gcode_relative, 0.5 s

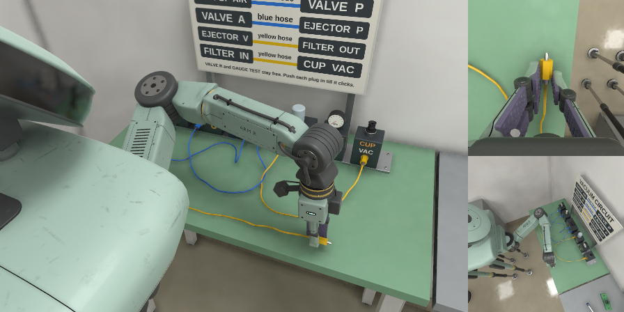R 510 -257 44, 3 -6 -100, -100 -4 -3, 14. Base. Camera 5 -347 699, 67 37 -65, 43 -90 -6

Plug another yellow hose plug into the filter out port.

G91 G1 X34.3 Y22.3 Z35.5 A-8.3 B-6.6 C16.4 S0.0
